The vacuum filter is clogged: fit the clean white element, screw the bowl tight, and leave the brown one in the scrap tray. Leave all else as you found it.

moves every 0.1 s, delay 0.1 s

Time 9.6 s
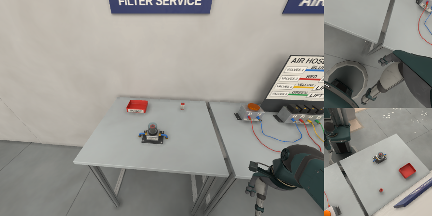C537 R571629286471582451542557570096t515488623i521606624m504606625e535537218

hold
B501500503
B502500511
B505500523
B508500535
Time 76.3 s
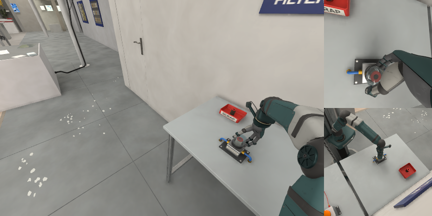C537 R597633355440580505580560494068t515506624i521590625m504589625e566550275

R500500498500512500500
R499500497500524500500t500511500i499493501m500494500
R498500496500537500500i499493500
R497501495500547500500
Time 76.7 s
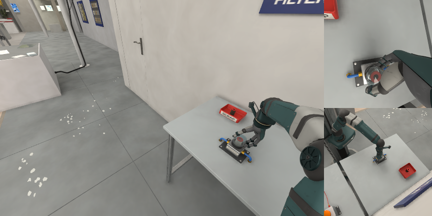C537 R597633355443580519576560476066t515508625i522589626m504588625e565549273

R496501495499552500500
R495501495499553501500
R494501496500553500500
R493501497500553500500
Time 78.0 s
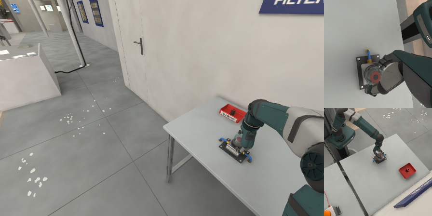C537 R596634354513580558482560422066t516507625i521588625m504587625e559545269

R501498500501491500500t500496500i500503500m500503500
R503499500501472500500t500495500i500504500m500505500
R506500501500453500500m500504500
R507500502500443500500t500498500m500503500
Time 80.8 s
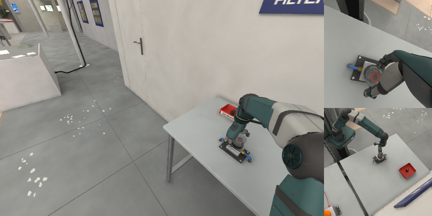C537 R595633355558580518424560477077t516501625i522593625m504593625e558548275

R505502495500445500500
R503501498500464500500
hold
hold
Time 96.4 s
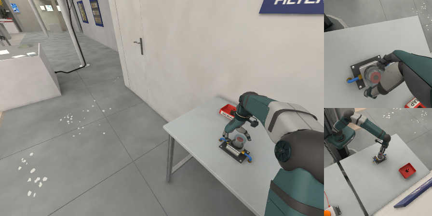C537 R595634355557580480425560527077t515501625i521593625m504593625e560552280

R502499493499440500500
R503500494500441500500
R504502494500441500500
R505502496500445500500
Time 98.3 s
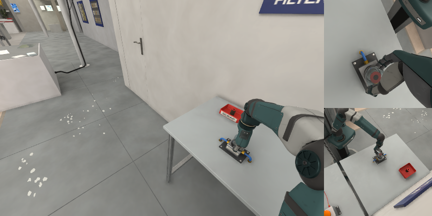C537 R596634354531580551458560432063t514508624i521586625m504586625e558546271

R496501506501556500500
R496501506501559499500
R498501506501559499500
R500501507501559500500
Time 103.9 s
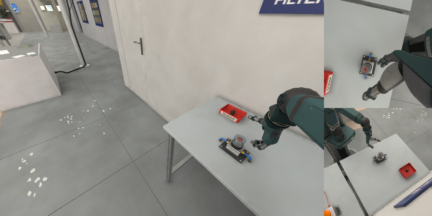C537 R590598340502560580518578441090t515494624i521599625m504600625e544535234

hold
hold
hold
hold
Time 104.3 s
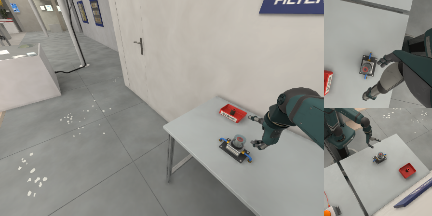C537 R590598340502560580518578441090t515494624i521599625m504600625e544535234

done
